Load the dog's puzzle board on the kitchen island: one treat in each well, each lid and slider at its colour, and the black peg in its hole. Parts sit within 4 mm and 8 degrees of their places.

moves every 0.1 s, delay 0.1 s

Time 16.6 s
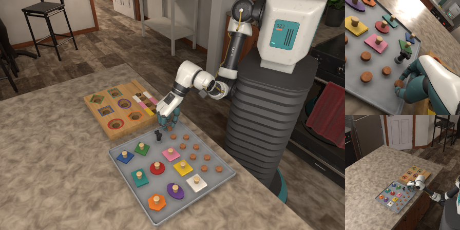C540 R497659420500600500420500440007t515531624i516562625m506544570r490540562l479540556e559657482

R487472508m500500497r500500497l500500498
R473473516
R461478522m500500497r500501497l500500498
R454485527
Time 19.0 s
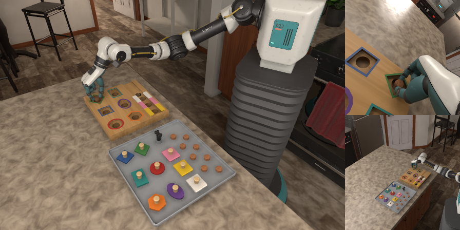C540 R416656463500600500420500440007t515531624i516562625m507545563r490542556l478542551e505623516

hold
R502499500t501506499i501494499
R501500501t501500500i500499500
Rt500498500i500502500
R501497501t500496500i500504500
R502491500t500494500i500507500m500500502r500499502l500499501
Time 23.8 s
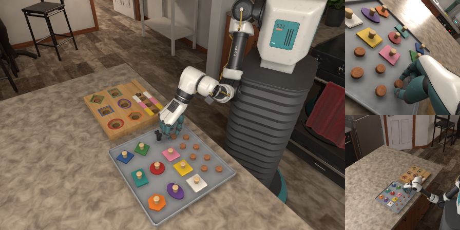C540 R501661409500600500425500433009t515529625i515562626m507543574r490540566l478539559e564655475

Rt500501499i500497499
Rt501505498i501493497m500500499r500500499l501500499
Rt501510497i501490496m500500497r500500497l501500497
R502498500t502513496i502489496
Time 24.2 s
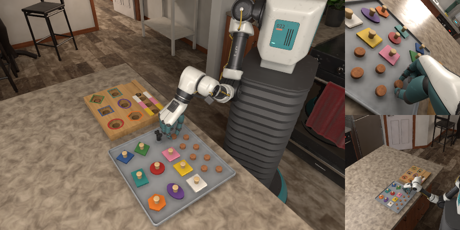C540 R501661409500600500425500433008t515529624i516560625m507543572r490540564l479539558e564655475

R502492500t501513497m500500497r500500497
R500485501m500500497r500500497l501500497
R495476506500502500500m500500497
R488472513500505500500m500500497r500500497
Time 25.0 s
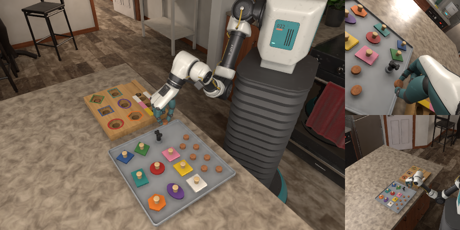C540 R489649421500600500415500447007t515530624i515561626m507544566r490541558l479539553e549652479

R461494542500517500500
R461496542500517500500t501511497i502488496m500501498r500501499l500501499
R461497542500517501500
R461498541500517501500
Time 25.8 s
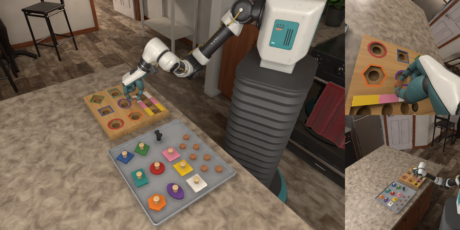C540 R457648453500600500400500491008t515530624i515561626m507545563r490543556l478542551e520642512

R461500541500517501500
R462501540500516500500
R464503538500515500500
R469507533500514500500
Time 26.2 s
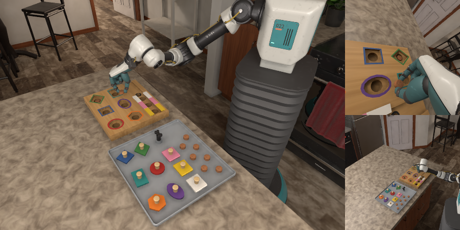C540 R441649469501600500401501512008t515530624i515561626m507545563r490543556l478542550e512632524

R478512524500510501500
R488513514500506501500
R495512506
R499508502
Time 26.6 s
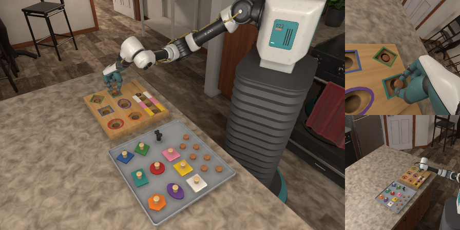C540 R434654476500600499403500523008t515530624i515561626m507545563r490543556l478542550e512630527

R501504500
hold
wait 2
R501499500t501506499i501494499
R501500501t501500500i500499500
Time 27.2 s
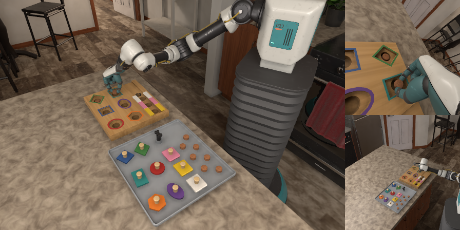C540 R434656476500600500403500523008t515530624i515561626m507545563r490543556l478542550e512631527

Rt500498500i500502500
R501497500t500496500i500504500
R502491499t499493499i499508499m500500502r500499502l500499501
R503485498t499492500i499508499m500497504r501497503l501498505
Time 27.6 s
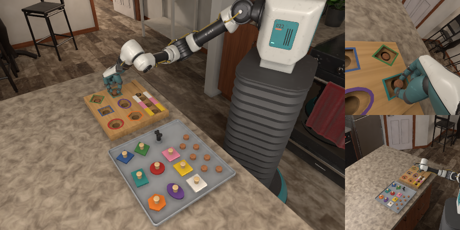C540 R434655476500600500403500523014t515526624i515566626m507545563r490542556l478542551e512631527

R510481492500495500500t500496500i500505500m499498507r500498506l500499504
R519481485501490500500t500500501i500501500m499499507r500499504l501498504
R529486477501484500500t500502500m500501506l500499504
R534490472500481500500m500500502r500500502l501499504
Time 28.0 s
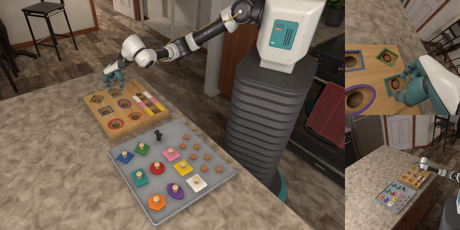C540 R438649472500600500401500514019t515522625i515571625m506542570r490540561l478539555e512630528

R537494469500479500500m500500502r500500502
R538495468500479500500m500501502r500500502
R538497467500479499500m500501502r500500502l500500501
R537498467500479499500r500500502
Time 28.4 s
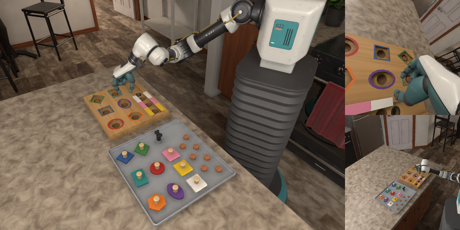C540 R453648460499600501401499487018t515524624i515570625m506543573r490540564l479539559e515636526

R537498468500479500500r500500502
R537499469500479500500
R537498468499479500500
R537499468500480499500
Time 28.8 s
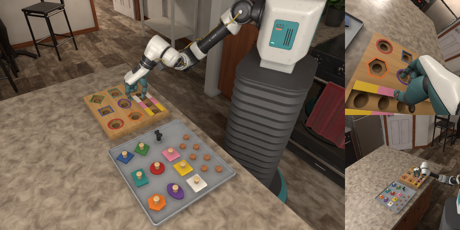C540 R469648447499600500410500456018t515524624i515570625m506543574r490540566l478539559e522644517

R538499468500480500500
R537498468500479500500
R537498469500479500500
R537498469500479500500
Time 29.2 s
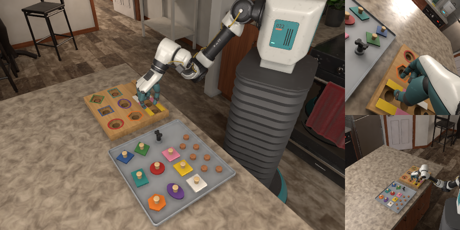C540 R481648436499600500424500435018t515524624i515570625m506543574r490540566l478539559e532651503

R537499469500480500500
R537499468500479500500
R537501469500479499500
R537502469500479499500
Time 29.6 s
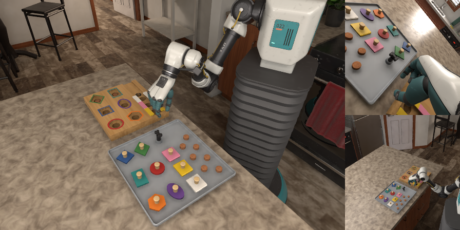C540 R497648422500600500448500415018t515524624i515570625m506543574r490540566l478539559e544654488

R536503471500480500500
R534504472500482500500
R529507477500485500500
R522509482499488500500
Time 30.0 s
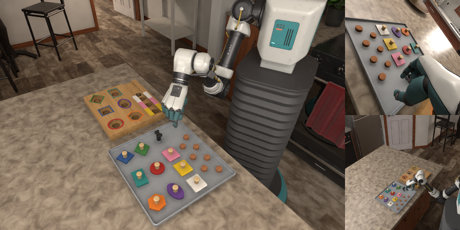C540 R510650411500600501470501404018t515524624i515570625m506543574r490540566l478539559e556654477

R513511490499493500500
R507511496500496500500
R503507499
hold
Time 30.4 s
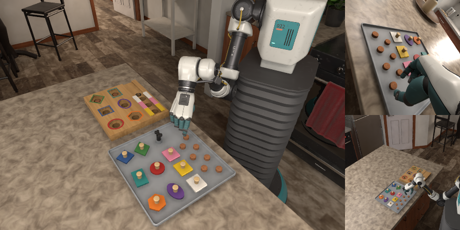C540 R513654409500600500477500403018t515524624i515570625m506543574r490540566l478539559e560655477

hold
hold
R501503501
R501509501
R501513501
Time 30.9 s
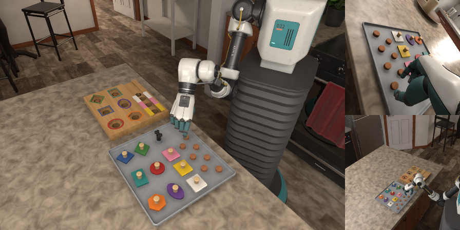C540 R513656408500600500477500403018t515524624i515570625m506543574r490540566l478539559e560655478

R501512500
R501509500
R501506500
hold
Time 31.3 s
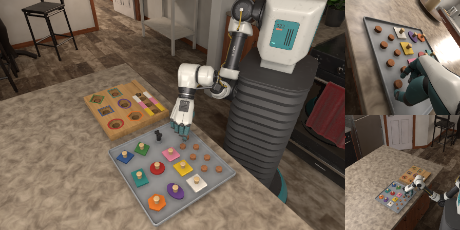C540 R513661408500600500477500403018t515524624i515570625m506543574r490540566l478539559e561656480

R502500500
hold
hold
hold
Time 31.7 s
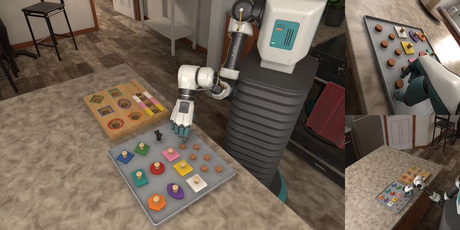C540 R513661408500600500477500403018t515524624i515570625m506543574r490540566l478539559e561657480

Rt500504500i500495500
hold
Rt500504500i500495500
Rt500504500i500495500
Rt500504500i500495500
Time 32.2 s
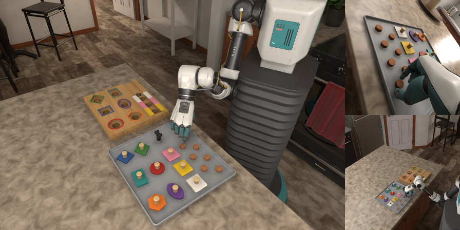C540 R513661408500600500477500403011t515528624i515565625m506543574r490540566l478539559e561657480

Rt500504500i501495500
Rt500501500i500498500
Rt501504499i501494498m500500499r500500499l501500499
Rt501509497i501490496m500500497r500500497l501500497
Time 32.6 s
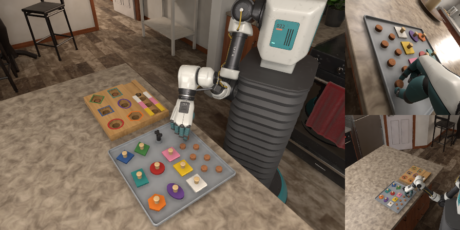C540 R513661408500600500477500403009t515529625i515562626m506543574r490540566l479539559e561656480

Rt501511496i502489496
R501497500m500500497r500500497
R501492500t501512497m500500497r500500497l501501497
R500486501m500500497
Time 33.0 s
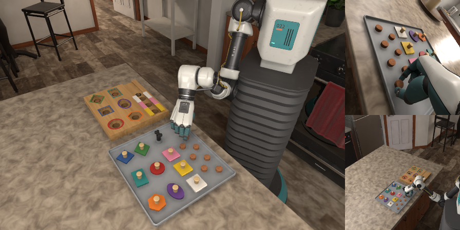C540 R513661408500600500477500403007t515530624i516561625m507544570r490540562l479539556e561656479

R495478503m500500497r500500497
R486472507m500500497r500501497l500500498
R472472513
R460478518m500500497r500501498l500500498
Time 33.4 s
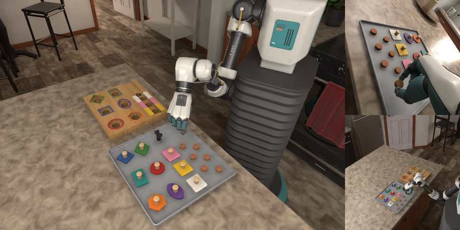C540 R508652410500600500477500403007t515531624i516561625m507544566r490541558l479540553e552654479

R452485521
R451490522
R451494523m500501498r500501499l500501499
R452496522
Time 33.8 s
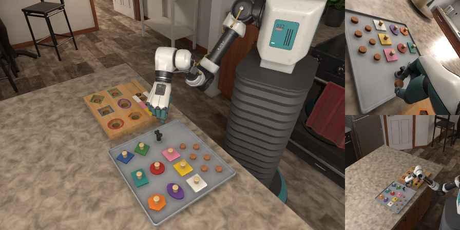C540 R488648419500600501477501403007t515531624i516561625m507544564r490541557l479540552e529647494

R452497521
R451497521r499501499l500501499
R450498522
R451498522
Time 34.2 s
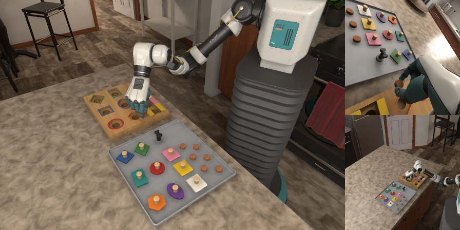C540 R468648427500600501478501403008t515531624i516561625m507545563r490542556l478541551e516637505

R450499523
R451499522
R451500522
R452502521
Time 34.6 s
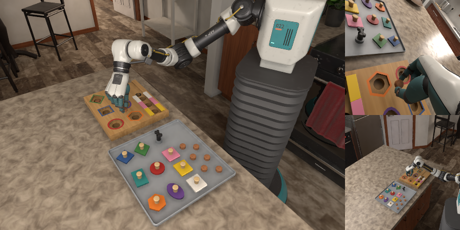C540 R448648436500600500477500403008t515531624i516561625m507545563r490542556l478542551e508628507

R456505520
R461508518
R475512512
R487515507
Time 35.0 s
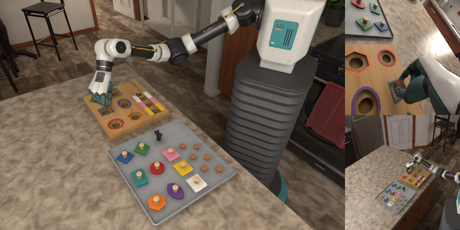C540 R432653442500600500477500403008t515531624i516561625m507545563r490542556l478542551e504620502

R497514503
R500508501
R502504500
hold
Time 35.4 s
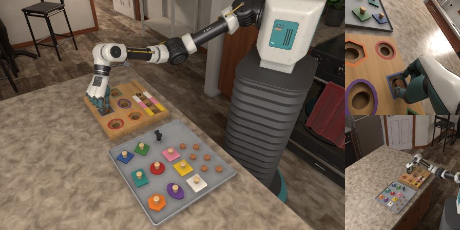C540 R431657443500600500477500403008t515531624i516561625m507545563r490542556l478542551e505620501

hold
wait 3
R503497500
hold
hold
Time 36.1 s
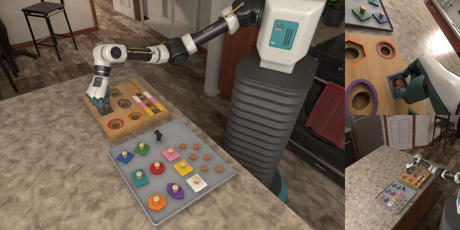C540 R431657442500600500477500403008t515531624i516561625m507545563r490542556l478542551e505621501

hold
R502499501t501506499i501495499
R502500500t501500500i500499500
Rt500498500i500502500
R502497500t500496500i500504500
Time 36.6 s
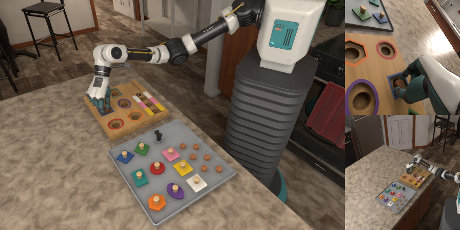C540 R431657442500600500477500403010t516529624i516563625m507545563r490542556l478542551e505621501

R502491500t500495500i500506500m500500502r500499502l500499501
R503484500t499495500i499506500m500499506r501497503l501498505
R512479495500499500500r500498506l500499504
R523478489500498500500m500500506r500499504l501498504
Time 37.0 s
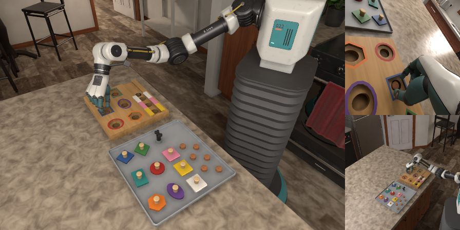C540 R433652441500600500478500402018t515524624i515570625m507544568r490540561l478540555e505620502

R536482480500496500500m500500502r500500503l501499504
R546487474500494500500m500500502r500500502l501499504
R552493471500493499500m499500502r500500502l500501503
R553496470500493499500r500500502l500500502
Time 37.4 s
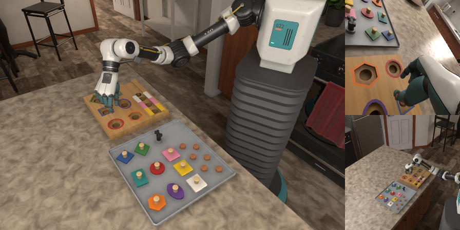C540 R448648433499600500484500401019t515523624i515570625m507544571r490540563l479539559e508627503

R552497471500494500500m500500502r500500502l500500501
R552497471500494500500m500500502r500500502
R552498471500493500500m500500502
R552498470499493499500m500500502
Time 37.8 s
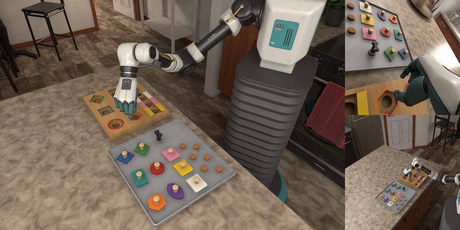C540 R468647421499600500493500400019t515523624i515570625m506544573r490540565l478539559e516635497

R552499470500493499500
R552499470500494500500
R552499470500493500500
R552500470500493500500
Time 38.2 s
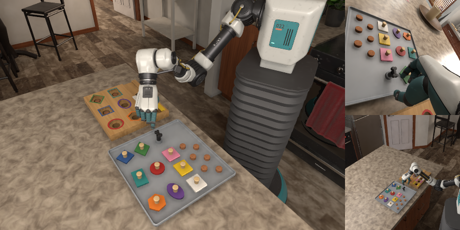C540 R488648409500600500502500400019t515523624i515570625m506543574r490540566l478539559e528642484

R550502472500494500500
R547505474500495500500
R537508479500495500500
R528510484500496500500
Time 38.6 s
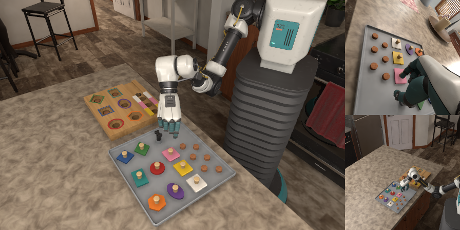C540 R507651398500600500511500401019t515523624i515570625m506543574r490540566l478539559e544646472

R516511491
R509511497
R503507500
hold
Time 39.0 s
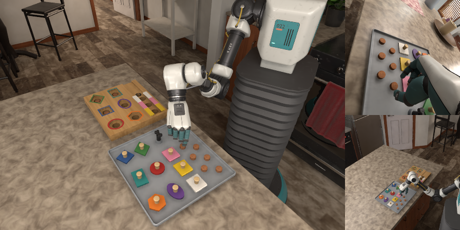C540 R510655397500600500511500401019t515523624i515570625m506543574r490540566l478539559e549648471

hold
hold
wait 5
R501504500
R500509500
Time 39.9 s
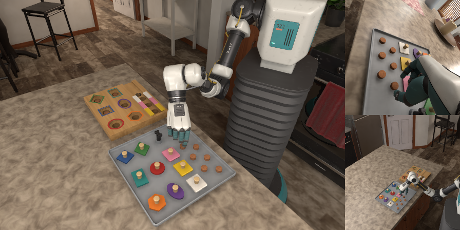C540 R510656397500600500511500401019t515523624i515570625m506543574r490540566l478539559e549648471

R500514500
R501513500
R502510500
R502505500
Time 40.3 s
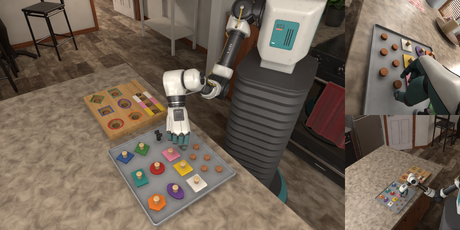C540 R510661397500600500511500401019t515523624i515570625m506543574r490540566l478539559e550649473

R501501500
hold
R501499501
hold
hold
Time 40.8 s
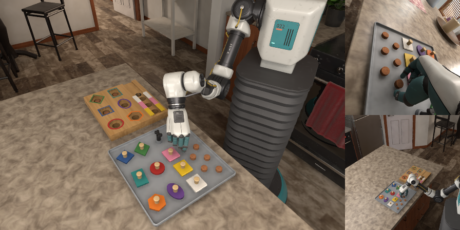C540 R510661397500600500511500401019t515523624i515570625m506543574r490540566l478539559e550650473

Rt500505500i500495500
hold
Ri500495500
Rt500504500i500495500
Rt500504500i500495500
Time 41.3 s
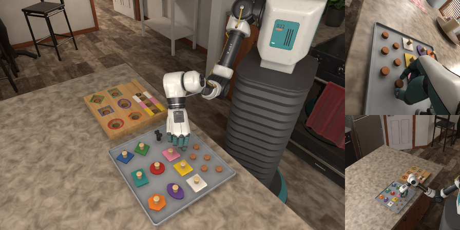C540 R510661397500600500511500401011t515528624i515565625m506543574r490540566l478539559e550650473

Rt500504500i500495500
Rt500501500i500498500
Rt500504498i501494498m500500499r500500499l500500499
Rt501509497i502490496m500500497r500500497l501500497
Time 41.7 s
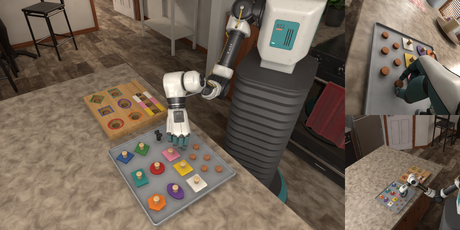C540 R510661397500600500511500401008t515529624i515562626m506544574r490540566l478539559e550650473

Rt501511496i502489496
R502495500m500500497r500500497l501501497
R501489500t501511497m500500497r500500497l501501497
R498480503m500500497
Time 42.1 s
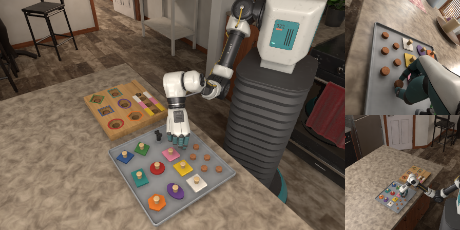C540 R510660397500600500511500401007t515530624i516561625m507544570r490540562l479540556e550649473

R492473509m500500497r500500497l500500498
R482472519m500500497r500501497l500500498
R471475530
R462481538m500500497r500501498l500501498
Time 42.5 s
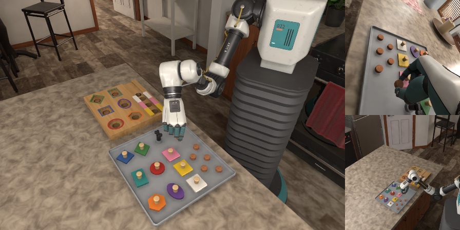C540 R503650403499600500511500401007t515530624i516561625m507544567r490540558l479540553e540647477

R460488541
R459494541m500500497r499501499
R459496541
R459497540m500501498r499501499l500501499
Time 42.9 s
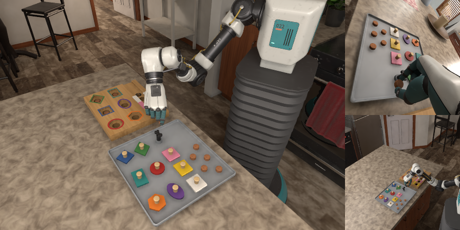C540 R486648419500600500511500401007t515530624i516561625m507544564r490541557l479541552e521641496

R459498541
R459499541500499500500
R459499541r500502499
R459499540500500500500
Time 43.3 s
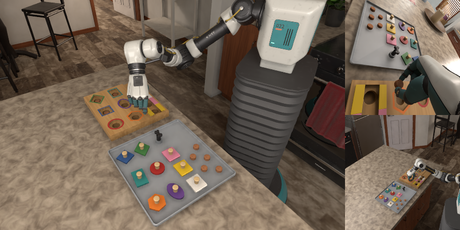C540 R469648435500600500512500401008t515530624i516561625m507545563r490542556l478542551e510630515

R459501541
R461503540
R464506536
R473510527
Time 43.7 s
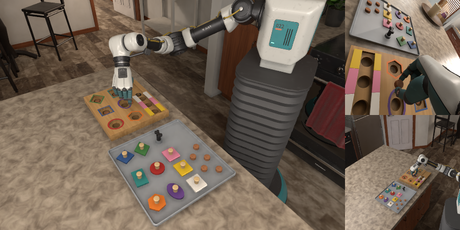C540 R453649450500600500512500401008t515530624i516561625m507545563r490543556l478542551e505620525

R483515517
R493515508
R499513503
R501507501
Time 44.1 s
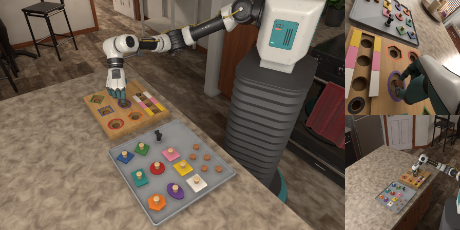C540 R448655454500600500512500401008t515530624i516561625m507545563r490543556l478542551e505620526

R502502500
hold
hold
R502499500t501506499i500495499
R502500499t500499500i500499500
